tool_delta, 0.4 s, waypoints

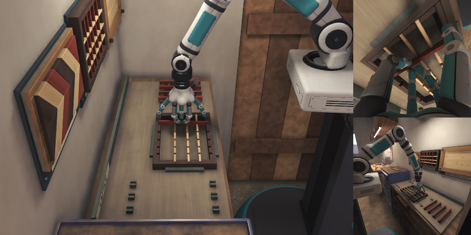R 15 815 1203, 0 100 -2, 0 -2 -100, 15, tips 0 -16 145, 92 -30 143, 9 12 146, -9 12 146, -94 -31 143. Base. Camera 881, 0 56 83, 100 1 0

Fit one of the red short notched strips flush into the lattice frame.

R561487492512500500501t500501501i520493486m500501500r500501500l481494486
